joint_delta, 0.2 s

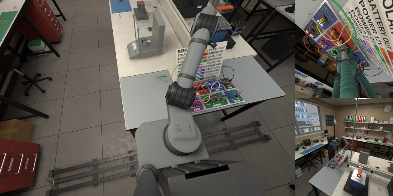R joints 8 23 51 66 -40 94 -154, 520 -278 1071, -33 -4 -94, 93 14 -33, 15. Torso joints 895. Base. Camera 3 158 1709, 46 -8 -89, -17 -98 0

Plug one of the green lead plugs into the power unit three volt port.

R504552483519559461572495
